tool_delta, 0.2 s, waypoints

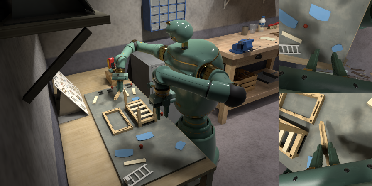R -185 668 1265, -8 86 -51, -87 19 46, 15. L 71 564 783, -1 100 -1, 91 1 41, 32. Base. Camera 763, -3 48 87, 100 7 0

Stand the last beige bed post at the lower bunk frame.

R514474474503471519485 L500500500500500500500 B500500500
